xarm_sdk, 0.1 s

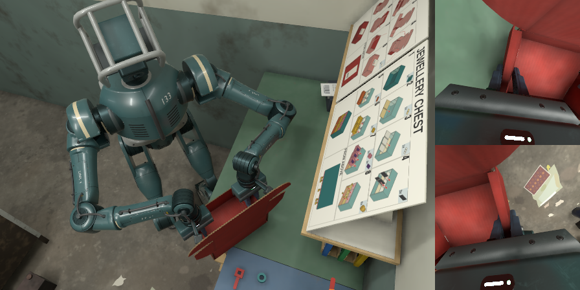R 494 -23 39, 19 3 -98, 14 -99 -1, 12. L 468 185 48, 17 1 -99, 14 -99 2, 22. Base. Camera 882 -35 1041, -56 18 -81, 44 89 -11
right.set_servo_cartesian([494.3, -22.8, 38.9, -179.7, -11.1, 7.8])
right.set_gripper_position(93)
left.set_servo_cartesian([467.9, 185.2, 48.4, 179.0, -9.7, 8.1])
left.set_gripper_position(169)
base.move(0.0, 0.0, 0.0)

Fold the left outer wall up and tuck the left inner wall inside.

right.set_servo_cartesian([494.8, -23.8, 38.1, -180.1, -10.6, 7.8])
right.set_gripper_position(50)
left.set_servo_cartesian([467.7, 187.8, 51.5, 179.9, -9.9, 7.4])
left.set_gripper_position(95)
base.move(-0.1, 0.0, 0.0)
